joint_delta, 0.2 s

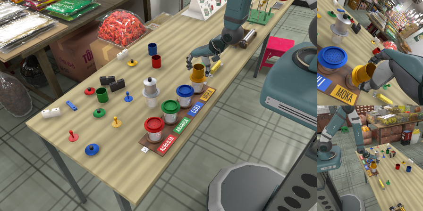R joints -2 37 142 -36 0, 454 27 123, 1 0 -100, 100 3 1, 70, tips 15 5 125, 23 89 126, 6 89 125. Torso joints 771. Base. Camera -3 754 775, 49 -50 -71, -75 -66 -5

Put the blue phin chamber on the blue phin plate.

R500494502504500500t500500500i500499500m500500500 B500500500
